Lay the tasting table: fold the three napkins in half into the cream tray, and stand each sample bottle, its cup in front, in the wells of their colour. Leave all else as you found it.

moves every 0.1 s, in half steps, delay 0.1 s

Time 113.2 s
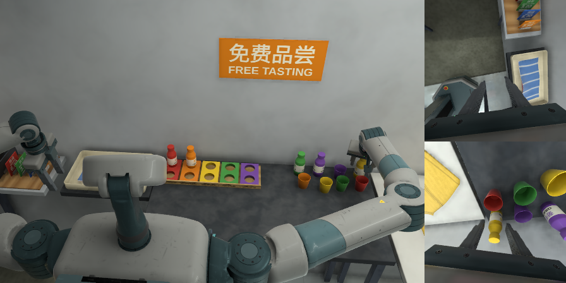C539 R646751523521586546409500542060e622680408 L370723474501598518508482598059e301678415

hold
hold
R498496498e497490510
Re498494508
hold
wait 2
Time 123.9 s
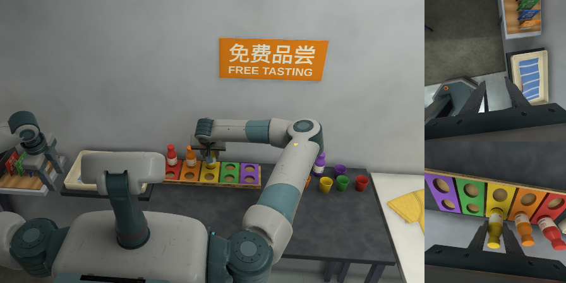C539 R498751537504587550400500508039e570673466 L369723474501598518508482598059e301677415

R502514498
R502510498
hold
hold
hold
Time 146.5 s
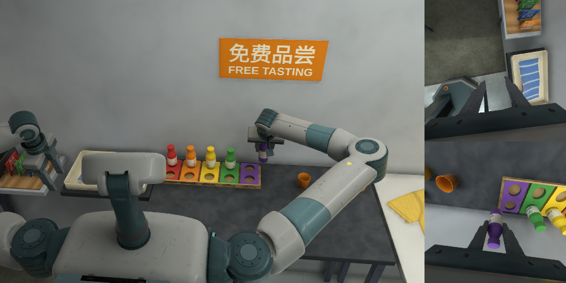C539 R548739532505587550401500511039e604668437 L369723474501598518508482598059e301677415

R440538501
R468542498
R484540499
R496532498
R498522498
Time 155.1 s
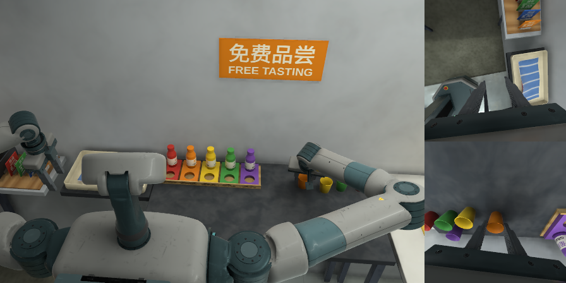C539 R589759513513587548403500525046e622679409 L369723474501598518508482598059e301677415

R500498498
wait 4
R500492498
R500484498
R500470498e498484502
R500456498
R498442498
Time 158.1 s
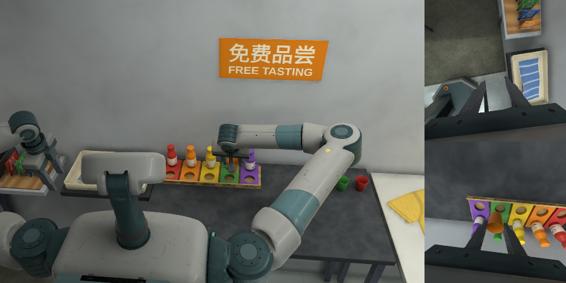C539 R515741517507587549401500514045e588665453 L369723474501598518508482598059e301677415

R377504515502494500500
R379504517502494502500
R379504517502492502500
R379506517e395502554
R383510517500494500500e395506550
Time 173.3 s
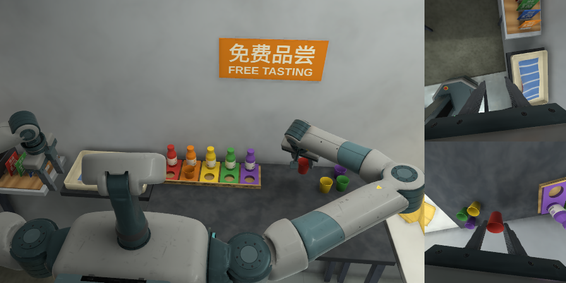C539 R584737511526586543414500551046e618669415 L369723474501598518508482598059e301677415

R368498505500488500500
R368498507500488502500
R368498507500486502500
R370498507500486500500
R370500507500486500500
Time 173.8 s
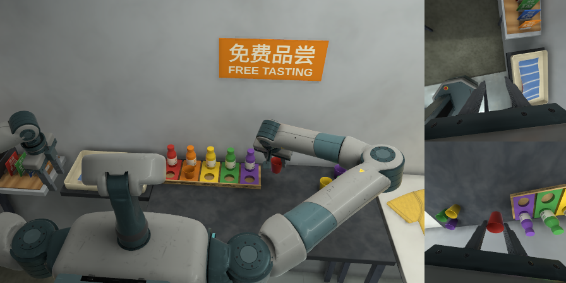C539 R556737512522587545410500543046e607665432 L369723474501598518508482598059e301677415

R370500509500486500500e429484584
R370500511500486502500e423484582
R370498511500486502500
R370498511500486502500
R371498513500486502500
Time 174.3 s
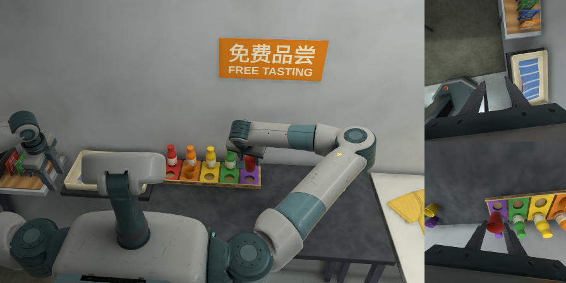C539 R531737514518587547406500535046e593663448 L369723474501598518508482598059e301677415

R371498513500486500500
R371500513500486500500
R369500513500486500500
R371498515502486502500e401494560
R371498515502486502500
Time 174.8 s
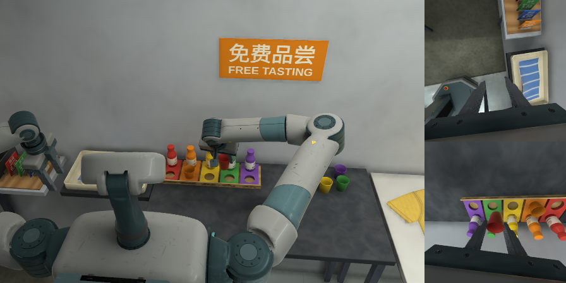C539 R509737517514587548404501527046e579662459 L369723474501598518508482598059e301677415

R371498515502486502500
R371498515500486502500
R371498515500486500500
R371498515500486500500
R373500515500486500500
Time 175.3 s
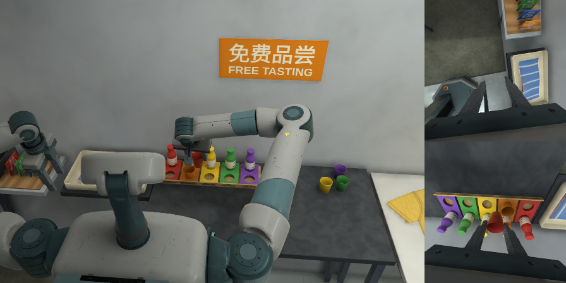C539 R484737520509587549402500518046e559661468 L369723474501598518508482598059e301677415

R375504515500484502500
R381512515502486502500
R406524511502488502500
R438536507
R468546504
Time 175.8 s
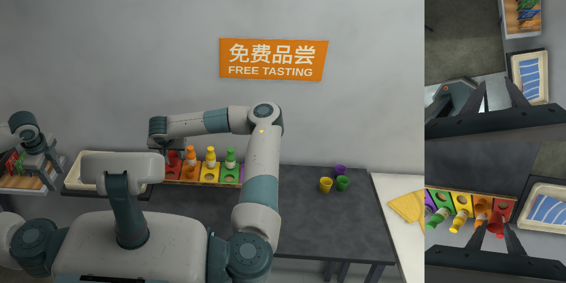C539 R461739523505587550400500509046e539664474 L369723474501598518508482598059e301677415

R488550503
R498550502
R500546500
R500536500
R500524498
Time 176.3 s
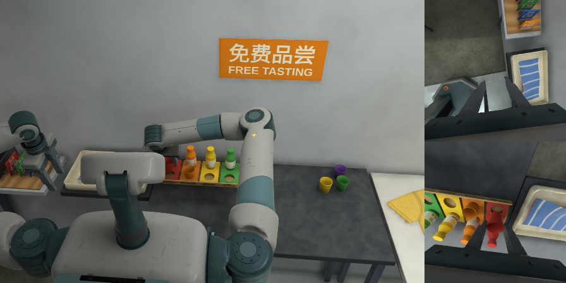C539 R457749525504587550400500508046e535671476 L369723474501598518508482598059e301677415

hold
hold
hold
hold
hold
hold
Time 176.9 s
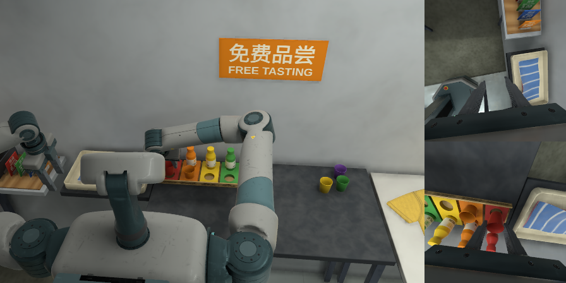C539 R457752525504587550400500508046e535672476 L369723474501598518508482598059e301677415

R504498498
hold
hold
R504498498
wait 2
R502500498
R502502498
R502506498
R502510498
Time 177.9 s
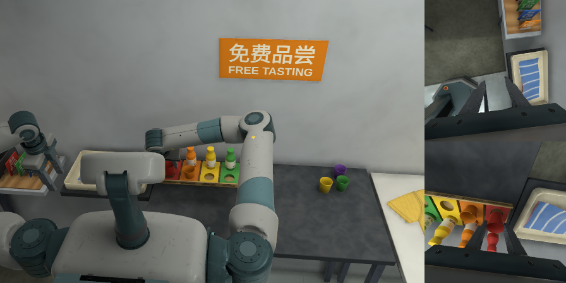C539 R457752524504587550400500508046e536672476 L369723474501598518508482598059e301677415

R502514498
R502516498
R502516498
R502516498
R502514498
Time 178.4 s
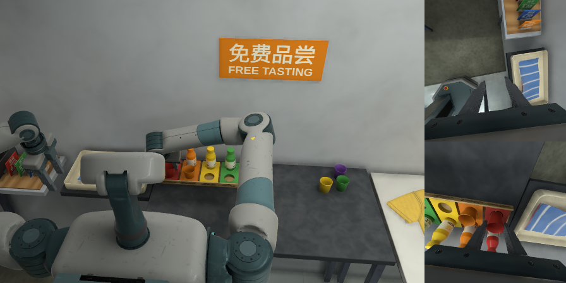C539 R457755525504587550400500508046e536674476 L369723474501598518508482598059e301677415

R502512498
hold
hold
hold
hold
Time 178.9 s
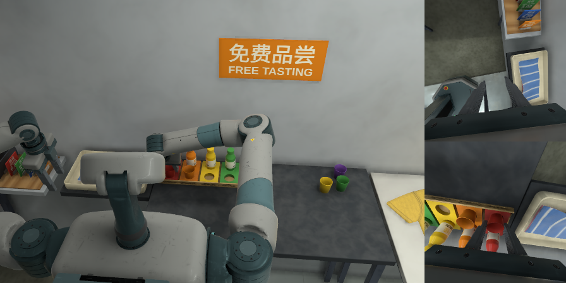C539 R457757525504587550400500508046e535676476 L369723474501598518508482598059e301677415

R502498498500500500513
hold
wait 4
R500490494
R499482488
R499464478
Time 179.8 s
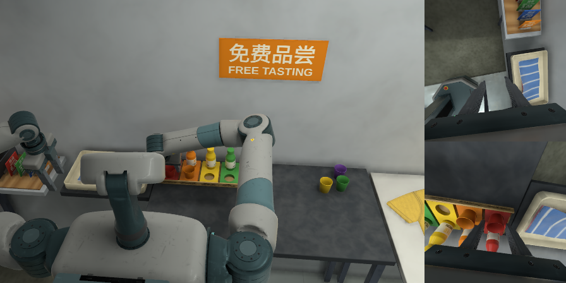C539 R457757524504587550400500508059e535676476 L369723474501598518508482598059e301677415

R500448470
R502436464
R506432460
R524434457500504500500
R546438457500506500500
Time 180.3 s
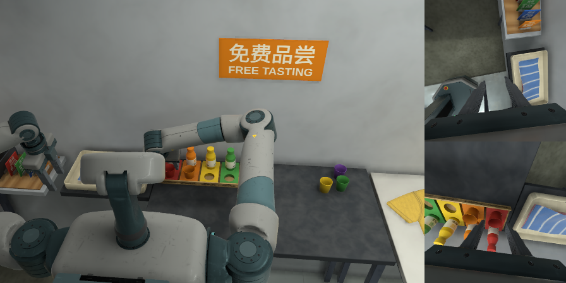C539 R457748519504586550400500508059e537670476 L369723474502598518508482598059e301677415

R578452464500512500500
R606470470500516500500e581468475
R625484477498518498500e593482473
R635492480498520498500e600490468
R637496480498520498500e604496464
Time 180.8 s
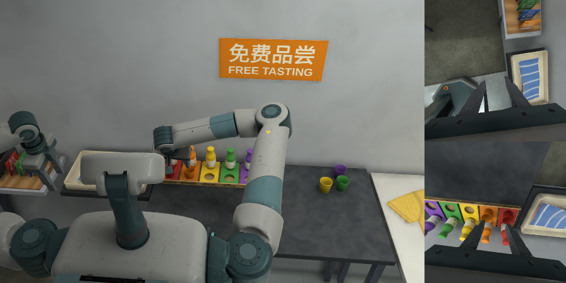C539 R471740513507586550401500515059e549663472 L369723474502598518508482598059e301677415

R637498482500520500500e608496458
R639498480500518500500
R639498482500518500500
R639498480500520500500
R639498482500520500500
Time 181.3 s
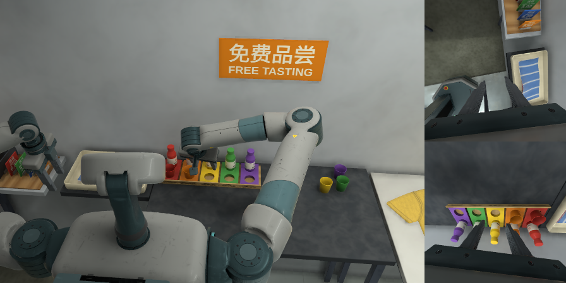C539 R497740510513586548404500527059e570662464 L369723474502598518508482598059e301677415

R639498482500520498500
R639498482500520498500
R637498480500520498500
R637498480500520500500e590508423
R637498480500518500500e584504419
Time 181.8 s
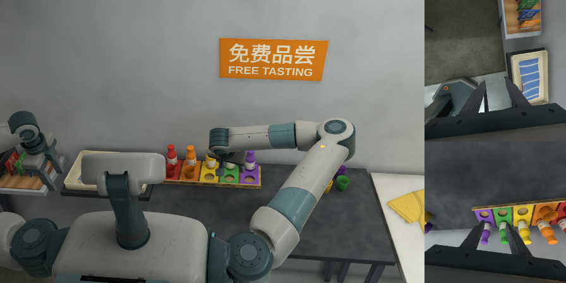C539 R523740507519586546408500539059e589663451 L369723474502598518508482598059e301677415

R639498482500518500500
R639498482500520500500
R639498482500520500500
R637498480500520500500
R637498480500520500500
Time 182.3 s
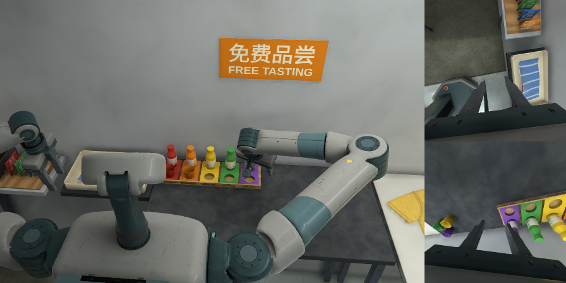C539 R549739505525587544413500550059e605665435 L369723474502598518508482598059e301677415

R637498480500520498500e557512413
R637498480500520498500
R637498482500518498500
R637498482500518500500
R637500482500520500500
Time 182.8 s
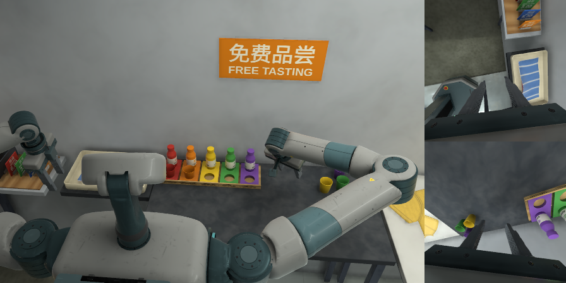C539 R577739501531587540421500561059e618669415 L369723474502598518508482598059e301677415

R635506484500520500500
R620518491500516498500
R598530500500512498500
R573542508
R553550515e500510502
